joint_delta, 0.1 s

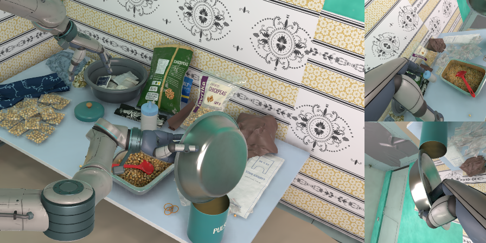R joints 90 27 74 93 -141 -107 -10, 685 -141 336, 66 -62 44, 65 16 -75, 0, tips 15 41 121, 21 55 121, 4 53 123, -12 51 119, -28 63 107. L joints 165 -18 -18 117 66 -30 -41, 542 253 343, 0 0 -100, -100 -9 0, 93, tips 15 10 122, 21 -103 119, 4 -105 123, -13 -106 119, -28 -102 98. Torso joints 384. Camera 224 -919 1095, 38 70 -60, 91 -41 9

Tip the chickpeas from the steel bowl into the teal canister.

R513520519519521524504500t502537475i499486495m502481488r500498499l500500500 L501500500501500500499500
